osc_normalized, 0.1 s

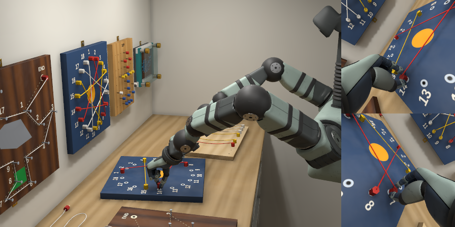R 601 85 860, 3 8 -100, 84 53 7, 2, tips 12 29 104, 13 49 105, 6 38 52, -9 36 47. L 551 316 862, 4 -6 -100, -100 -1 -4, 0, tips 8 -30 104, 20 -46 106, 6 -38 53, -8 -36 47. Base. Camera -120 1492 1482, 45 -85 -27, -88 -47 -1

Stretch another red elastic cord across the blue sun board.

[-0.003, -0.005, 0.000, -0.002, 0.002, 0.117, 1.00, 0.000, 0.000, 0.000, 0.000, 0.000, 0.000, 0.000, 0.000, 0.000, 0.000, 0.000, 0.000, 0.000, 0.000, 0.000, -0.002, 0.005, -0.117, 1.00, 0.000, 0.000, 0.000, 0.000, 0.000, 0.000, 0.000, 0.000, 0.000, 0.000, 0.000, 0.000, 0.000, 0.000, 0.000]
